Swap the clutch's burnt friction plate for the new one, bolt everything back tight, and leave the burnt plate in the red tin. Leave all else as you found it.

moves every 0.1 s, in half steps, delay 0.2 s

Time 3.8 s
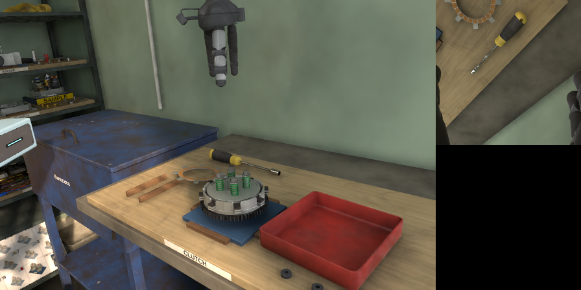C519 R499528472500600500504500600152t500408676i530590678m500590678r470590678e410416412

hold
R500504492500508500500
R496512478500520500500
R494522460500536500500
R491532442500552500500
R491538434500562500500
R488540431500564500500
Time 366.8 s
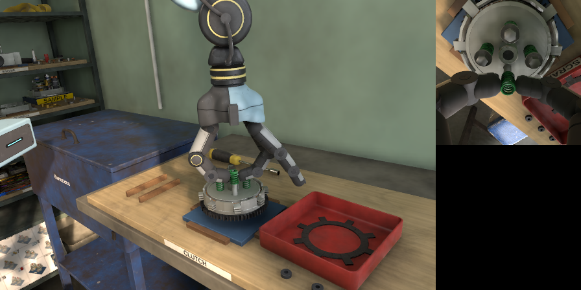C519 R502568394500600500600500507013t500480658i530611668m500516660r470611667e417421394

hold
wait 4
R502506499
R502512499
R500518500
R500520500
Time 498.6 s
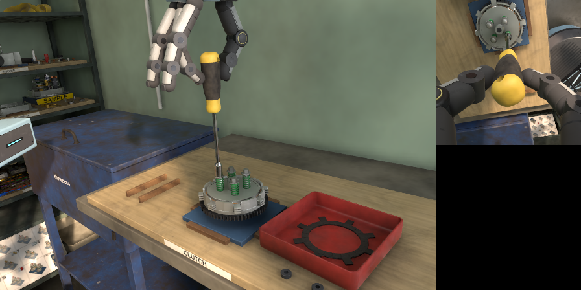C519 R495518400500600500409500459027t500473675i530594677m500524678r470595676e389405415

R500498500498524501500t500499500m500501500
hold
Rt500499500
R500500500t500499500m500500499
Rt500497500m500502500
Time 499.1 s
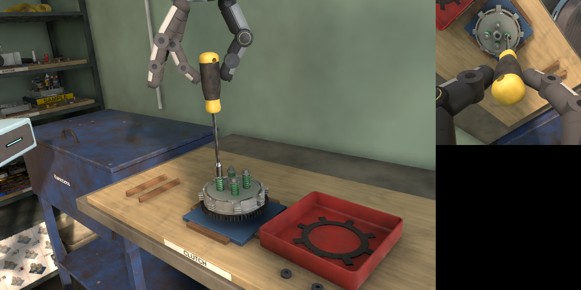C519 R495518400500600500400500492031t500472676i530594677m500526678r470595676e389405416

Rt500495500m500504500
Rt500496500
Rt500498500i500514493r500513493
Ri500520489r500519490
Ri500523485m500501500r500519489
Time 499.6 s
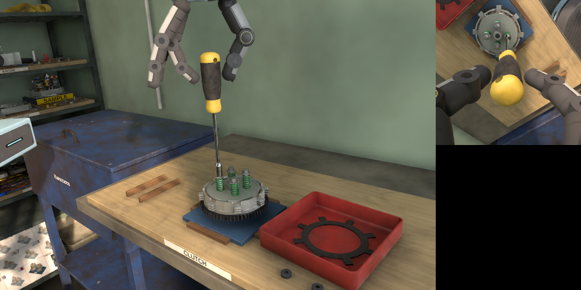C519 R495518400500600500400500492039t500467676i530597675m500530678r470597675e389405416

Ri500515489r500514490
Ri500511491
Ri500507494
Rr500506495
Ri500503498
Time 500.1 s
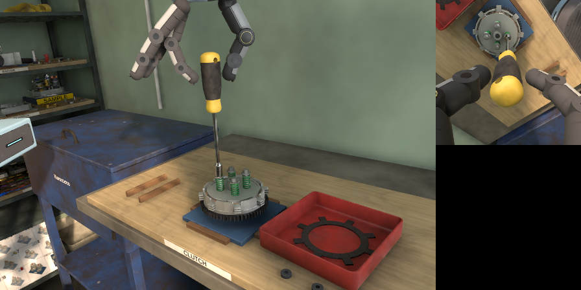C519 R495518400500600500400500492040t500467676i530622659m500531678r470615665e389405416

Rr500505496
Rr500505496
R500500500500494500500r500505496
R500500500500464500500r500505496
R500500500500430500500
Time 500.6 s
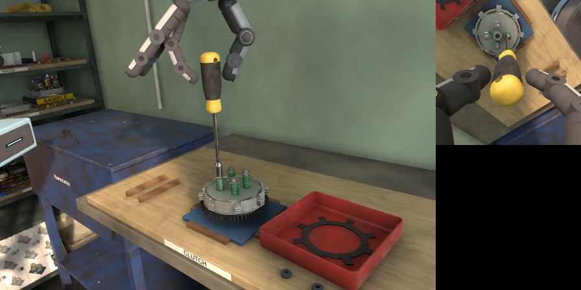C519 R495518400500600500400500490040t500467676i530625657m500531678r470621660e389405416

R500500500500412500500
R500500500500410500500r500502498
R500498500500410500500
R500498500502410499500
R500500500502410499500
